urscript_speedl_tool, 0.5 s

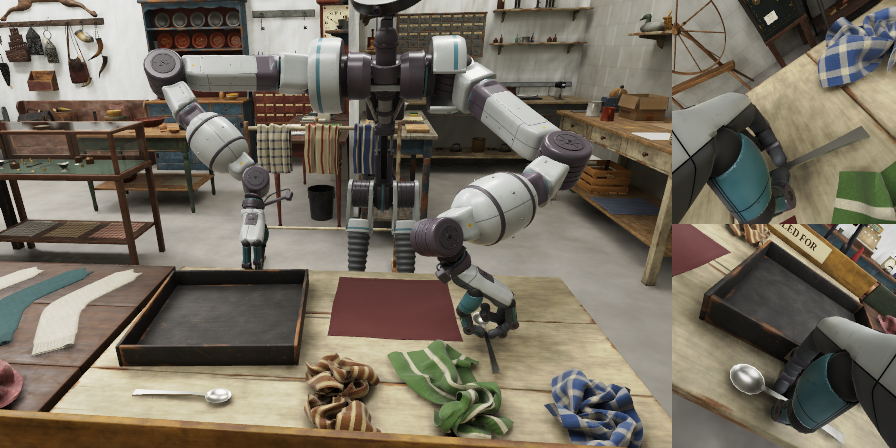R -233 581 1158, 0 100 -1, -11 -1 -99, 10, tips 21 41 154, 29 71 155, 6 71 155. L 315 581 816, 0 100 -1, -100 0 7, 0, tips 24 -45 132, 27 -69 135, 8 -55 81. Base. Camera 1402, -1 36 93, 100 2 0

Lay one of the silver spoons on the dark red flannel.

speedl(in_tool([0.000, 0.000, 0.000, 0.00, 0.00, 0.00]), a=5) # right
rq_move(255) # right
set_thumb([0.002, 0.015, -0.002]) # right
set_index([0.000, -0.008, -0.001]) # right
set_middle([0.000, -0.006, -0.001]) # right
speedl(in_tool([0.000, -0.001, -0.031, 0.00, 0.00, 0.00]), a=5) # left
rq_move(255) # left
set_thumb([0.002, -0.004, 0.000]) # left
set_index([0.002, 0.003, -0.001]) # left
set_middle([0.000, 0.000, 0.000]) # left
set_base([0.000, 0.000, 0.000])
